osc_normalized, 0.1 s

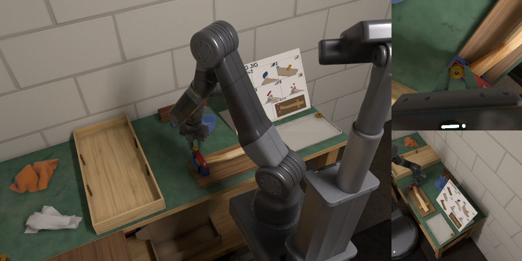R 449 145 92, 0 0 -100, -73 -69 0, 29. Base. Camera -489 429 1050, 72 -22 -66, -36 -93 -7

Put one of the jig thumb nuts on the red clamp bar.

[0.000, 0.000, 0.000, -0.004, -0.004, -0.355, 0.99, 0.000, 0.000, 0.000]
